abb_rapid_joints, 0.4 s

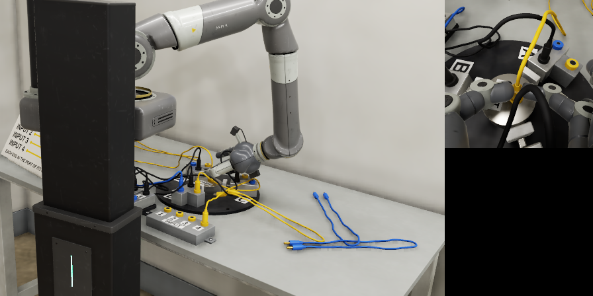R joints 44 65 1 105 22 78 -104, 408 -86 73, 3 86 -50, 100 -3 0, 7, tips 0 -18 158, 30 95 176, 0 12 160, -30 103 174. Torso joints 881. Base. Camera -1023 -729 636, 88 38 -30, 41 -91 6
MoveAbsJ [44.3,65.3,0.7,105.4,22.0,78.0,-104.2], vmax, fine, tool0;
g_MoveTo 7.1;
Set_thumb [0.0,-18.0,157.6];
Set_index [30.3,95.0,176.3];
Set_middle [0.0,12.4,160.1];
Set_ring [-30.3,102.6,173.7];
Set_torso [880.8];
Set_base [0.0,0.0,0.0];

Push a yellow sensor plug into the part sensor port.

MoveAbsJ [44.3,66.1,0.6,104.7,22.1,77.6,-104.2], vmax, fine, tool0;
g_MoveTo 0.0;
Set_thumb [0.0,-2.0,147.7];
Set_index [30.3,95.1,176.2];
Set_middle [0.0,-13.6,142.1];
Set_ring [-30.3,107.4,170.4];
